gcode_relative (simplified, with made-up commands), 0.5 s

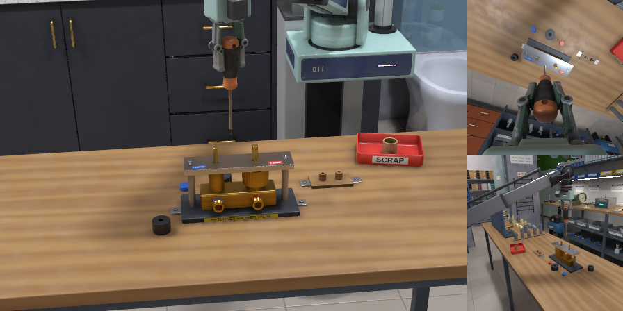R 831 -374 325, 0 0 -100, -43 90 0, 30. Base. Camera 2130 -461 798, -89 6 -46, 8 100 -2

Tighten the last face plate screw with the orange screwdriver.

G91 G1 X-0.6 Y-57.7 Z-14.4 A-0.2 B0.5 C54.3 S21.2
